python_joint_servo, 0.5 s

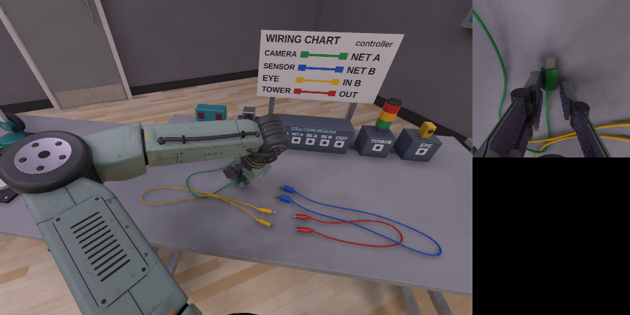R joints -58 107 88 125 -80 -89 -17, 697 31 26, 33 27 -90, -69 -58 -43, 22. Torso joints 567. Base. Camera 240 7 506, 76 6 -65, 8 -100 0
arm.servo_j([-1.019, 1.860, 1.544, 2.177, -1.396, -1.554, -0.305])
arm.gripper.move(0.022)
torso.move(0.567)
base.move(0.000, 0.000, 0.000)

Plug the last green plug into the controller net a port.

arm.servo_j([-1.018, 1.861, 1.551, 2.163, -1.404, -1.546, -0.291])
arm.gripper.move(0.015)
